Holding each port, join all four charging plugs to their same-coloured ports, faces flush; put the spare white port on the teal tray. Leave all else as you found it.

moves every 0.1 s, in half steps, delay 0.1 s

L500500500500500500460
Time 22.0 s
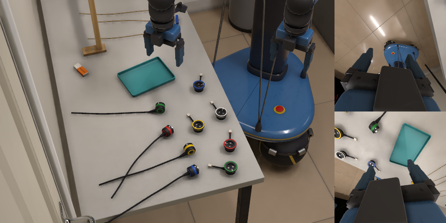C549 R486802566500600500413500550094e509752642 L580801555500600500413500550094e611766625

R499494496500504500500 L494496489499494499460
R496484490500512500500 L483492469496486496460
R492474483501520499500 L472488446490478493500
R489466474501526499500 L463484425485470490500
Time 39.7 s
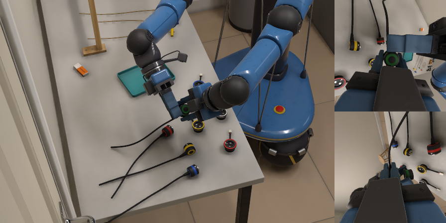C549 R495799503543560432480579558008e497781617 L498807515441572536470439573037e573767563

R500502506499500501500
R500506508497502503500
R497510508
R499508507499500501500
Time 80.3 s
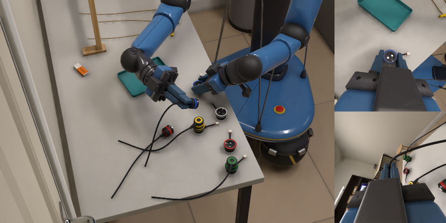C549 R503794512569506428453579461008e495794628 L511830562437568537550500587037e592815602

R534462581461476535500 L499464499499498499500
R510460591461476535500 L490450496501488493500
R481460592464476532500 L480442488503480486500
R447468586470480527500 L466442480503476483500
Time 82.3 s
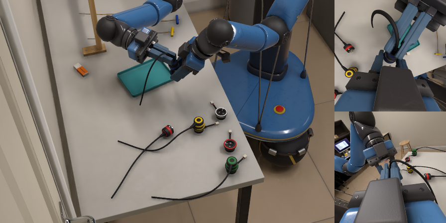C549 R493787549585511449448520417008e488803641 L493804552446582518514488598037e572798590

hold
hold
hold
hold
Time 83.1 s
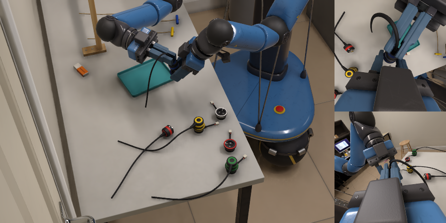C549 R493787549585511449448520417008e488803641 L493804552446582518514488598037e572798590

hold
hold
hold
R501504501499500501500
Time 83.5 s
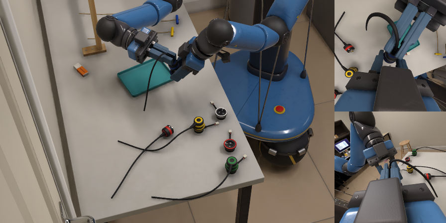C549 R493787549585511449448520417008e488803641 L493804552446582518514488598037e572798590

R501510501500500503500
R503512500500500503500
R503512500
R504512501
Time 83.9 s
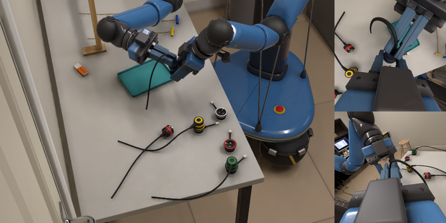C549 R494789549585512449448519417008e488803641 L493804552446582518515488598037e572798590

R503512503
R504516501
R506520503
R506524503
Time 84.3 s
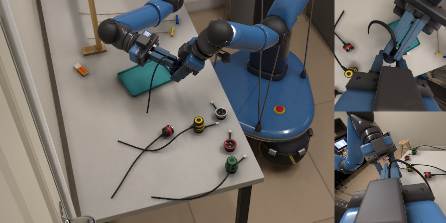C549 R494791549585511449448519417008e489804642 L494805552446582518514487598037e572799590

R506524503
hold
hold
R504504501
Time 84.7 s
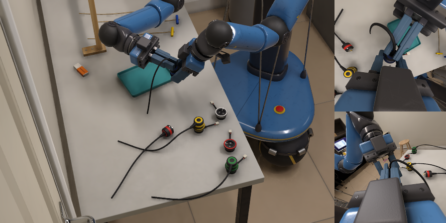C549 R494793549585511449448519417008e490804643 L494806552447583519514487598037e572799590

R503498500
R500494500
R500494500
R501500501
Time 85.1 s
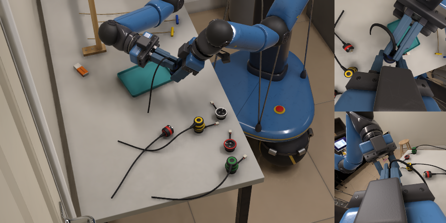C549 R494792549585512449448518417008e489804642 L493804552446582519514487598037e572799590

R503508500
R503506500
R501500501
hold
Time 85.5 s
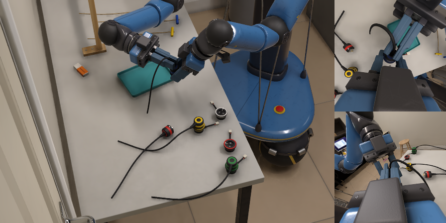C549 R494792549585511449448519417008e489804642 L494805552446582519514487598037e572799590

hold
hold
hold
hold
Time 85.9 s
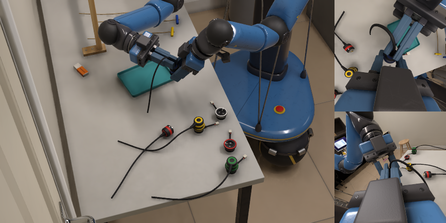C549 R494792549585512449448519417008e489804642 L493804552446582519514487598037e572798590

R501502501500500500510
R501502501500500500507
hold
hold
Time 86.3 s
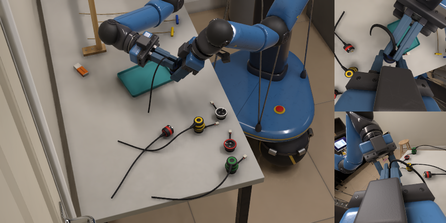C549 R494792549585511449447518417008e489804643 L493804552446582518515488598037e572799590

R499500501
R484498510
R473496518 L503500503
R474496517 L513512507500506503500
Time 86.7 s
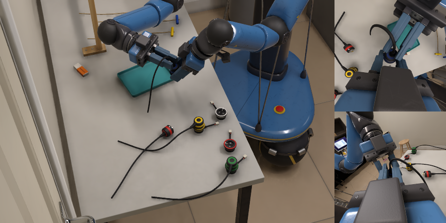C549 R493792550585512449448519417015e489804643 L493804552445582518515488598037e572798590

R483496511 L525524514499512507500
R487490510 L542536523498520513500
R486482508 L553546529497526517500
R486474508 L558556533497528520500
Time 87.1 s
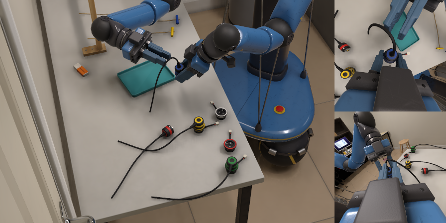C549 R488791553585512449448519417015e486803644 L499809555443579523524490597037e578804593

R489470508 L556560532497530520500
R489472508 L539558523497528517500
R486478508 L520552514497522514500
R486496508 L508542506499512507500
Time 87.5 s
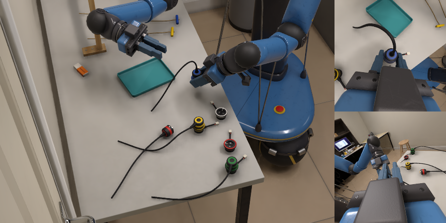C549 R485785555585512449448518417015e484802643 L510822561438571534545497589037e590813600

R487512507 L504530501
R491516506 L500516500
R496510504 L500508500
hold
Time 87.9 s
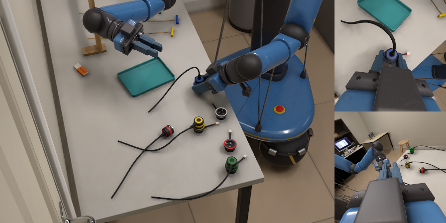C549 R482786556585512449448519417015e483802644 L511829562438569537550499586037e592814602

R499502501
hold
hold
R501498501500500500507 L500500500500500500515
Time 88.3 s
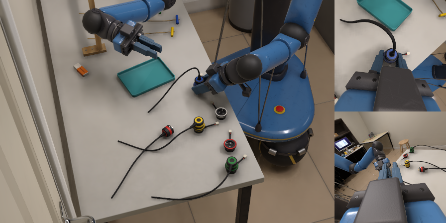C549 R482787556585512449448519417015e483802644 L511829562438569537550499587037e592814602

hold
hold
hold
hold
hold
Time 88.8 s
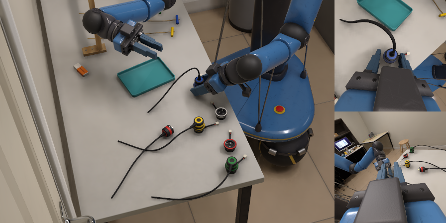C549 R482787556585512449448519417022e483802644 L511829562438569537550499587052e592814602

R500500497503500500500 L503496500
R500504486510508499500 L511486494
R500508475518518499500 L523474486500498500500
R502512462527530499500 L531466478500488500500
R501514449534538498500 L534464469500478500500
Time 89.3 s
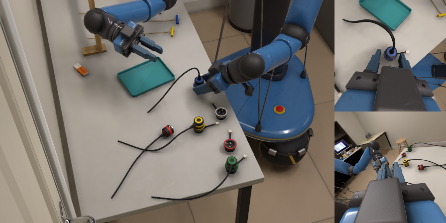C549 R482788553582515444442525422022e484802644 L514827560438569536549499587052e593814601

R498516443541542496500 L532470455499466501500
R498520441544546496500 L528478440499456501500
R498524441544548496500 L526486427501452501500
R498530443544548496500 L525494420501454501500
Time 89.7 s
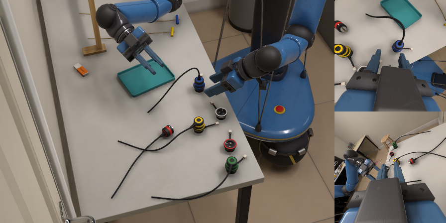C549 R482792541562533429424546455022e489804642 L521820550430569519526500597052e597815601

R498538443545548498500 L524498415500456500500
R496544445545548498500 L524500413499456499500
R496548448544548496500 L525500411499456501500
R499554450544546496500 L525500408499458501500
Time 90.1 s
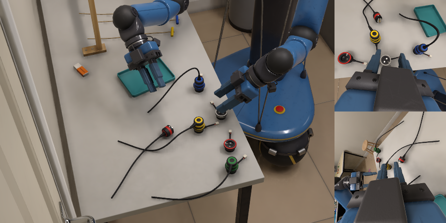C549 R481800528536557426417556502022e494801635 L526819531428569494491499600052e599815599

R499558450545546498500 L525502408499458499500
R499558453542544498500 L525502414499458499500
R500550460537538498500 L523500427499464501500
R502538470530530499500 L519498442499470501500
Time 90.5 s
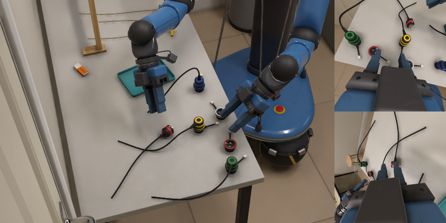C549 R481813517515579440428550548022e498791624 L532820511433569471460500592052e599813595

R500522483520520500500 L513496462499480499500
R500512492511512500500 L506496480499488499500
L503498492
hold
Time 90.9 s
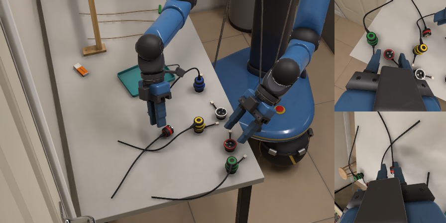C549 R481819512506588452438541567022e500782616 L535819502439568460446500584052e599812593

hold
hold
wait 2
R501516496 L493516499500498500500
R502532490 L487532496
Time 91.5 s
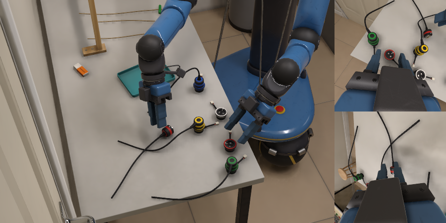C549 R481819512506588452438541567022e500782616 L535820501439568460445500584052e599812593

R502538490 L487536493500498500500
R500534492 L489534491
R501526493500502500500 L492526494
R501516496 L494514497
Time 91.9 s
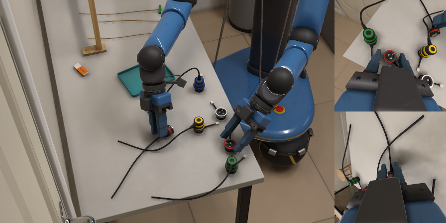C549 R481827510506588453438541567022e500780615 L532828500440569459444500583052e598812594

L496506499
hold
hold
hold
R500500500
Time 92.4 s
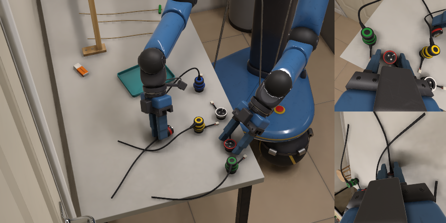C549 R481829510506588452439541568022e501780614 L531829500440568459444500583052e598812594

R500500500500500500478 L501500501500500500460
L501500501500500500460
L500498500500500500460
L500498500
L500500500500500500460
L500500500500500500462
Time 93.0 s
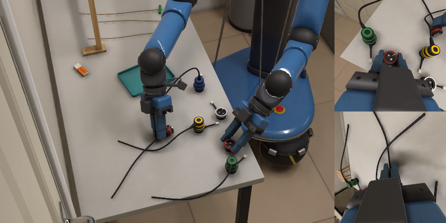C549 R481829510506588452439541568008e501780614 L531829500440568459444500583037e598812594

R500496500 L500498500
R500482500497498500500 L500488500
R501464499492494500500 L500474503501502501500
R501454499476484501500 L497464506503510500500
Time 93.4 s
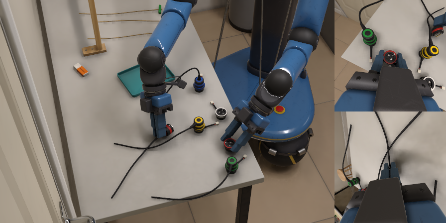C549 R481826509506587451438542566008e501780614 L531828500440568459444500583037e598812594

R500448497462474501500 L493462507506518500500
R499442501453468501500 L484458513508522500500
R499432507448466501500 L479458518508526500500
R498426513446466499500 L471458522507528499500
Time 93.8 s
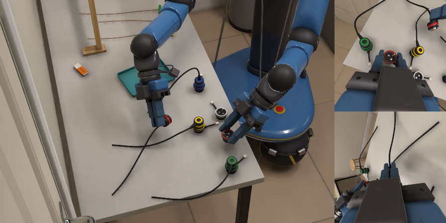C549 R481814509518569430427557538008e499790622 L529819502435570471456496590037e596808588

R497422514448466501500 L467460524508526500500
R498422516448466501500 L463462525508524500500
R501424518448466501500 L462462526507524501500
R504424521448466501500 L460464528507522501500
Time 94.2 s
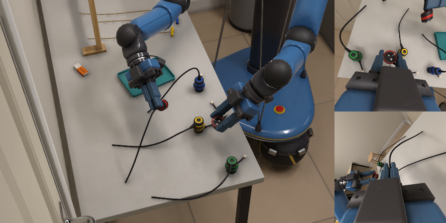C549 R481797513537538415422562493008e494797631 L521810507431571489475491596037e592802581

R505428523448466501500 L459464529507522499500
R510432521446464499500 L459464529507522499500
R517440520446464499500 L460464528507522501500
R524450516448466501500 L461466529507522501500
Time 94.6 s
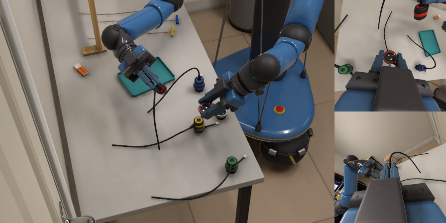C549 R483782518560504420429550450008e489796632 L512802514430571505492485599037e586795576

R530460513449468502500 L463464528506522500500
R541472508459474501500 L464464526506522500500
R549484502470480501500 L467468524506520500500
R555494496483488500500 L476474518506516500500
